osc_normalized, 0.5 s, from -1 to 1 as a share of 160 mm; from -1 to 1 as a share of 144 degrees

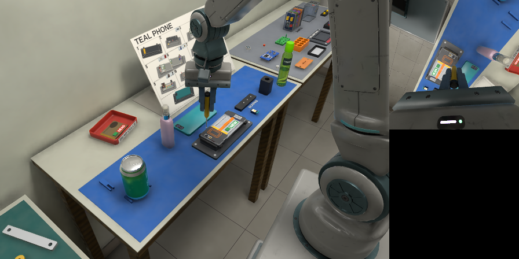R 446 -127 867, -1 1 -100, 87 50 0, 14. Base. Camera 120 431 1359, 41 -62 -67, -84 -55 0

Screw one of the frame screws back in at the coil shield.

[0.010, 0.080, -0.024, -0.002, 0.000, 0.081, 1.00, 0.000, 0.000, 0.000]
